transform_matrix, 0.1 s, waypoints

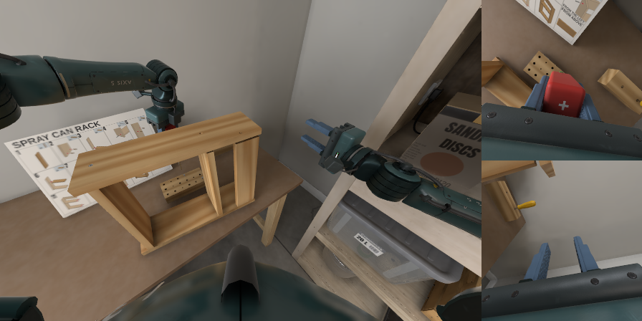R 498 -189 331, 87 49 0, 0 0 100, 40. L 600 256 249, 12 24 -96, 88 -47 0, 42. Base. Head 0 42. Camera 113 0 568, 74 0 -67, 0 -100 0
right matrix: -0.490 -0.002 0.872 0.498 0.872 0.000 0.490 -0.189 -0.001 1.000 0.002 0.331; gripper: 0.040
left matrix: 0.450 0.885 0.122 0.600 0.853 -0.466 0.236 0.256 0.266 -0.002 -0.964 0.249; gripper: 0.042
base: 0.000 0.000 0.000
head: -0.001 0.735

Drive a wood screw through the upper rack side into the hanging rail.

right matrix: -0.490 -0.004 0.872 0.498 0.872 -0.001 0.490 -0.189 -0.001 1.000 0.004 0.332
left matrix: 0.389 0.915 0.106 0.601 0.882 -0.403 0.244 0.256 0.266 -0.002 -0.964 0.231; gripper: 0.032
head: 0.004 0.735
